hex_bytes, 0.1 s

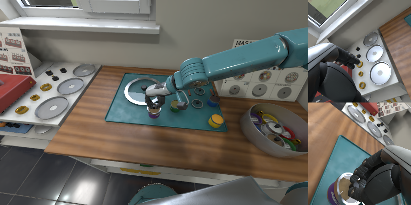R 1 383 298, -5 100 3, -92 -5 38, 6, tips 15 35 124, 24 57 125, 6 56 125. L -465 96 128, 0 100 0, 20 0 -98, 96, tips 15 12 123, 21 -106 124, 4 -106 125. Base. Head -11 50. Camera 494, 0 77 64, 100 0 0

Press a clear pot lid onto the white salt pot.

7FF7FF7C2800800800FFF8018177F48017F47F38007F3800800800800800800800000800800800800800800800800800800800800800800
